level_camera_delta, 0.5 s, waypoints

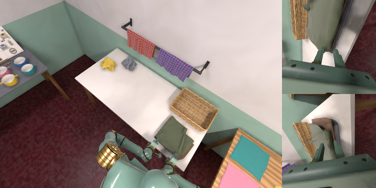R 346 1218 143, 50 62 60, -39 78 -48, 32. L 203 1218 256, 50 63 60, -41 78 -48, 32. Base. Camera 1288, 5 86 51, 100 -6 0

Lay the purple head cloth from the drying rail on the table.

R489464485492503509503 L488463487490498506503 B500500500
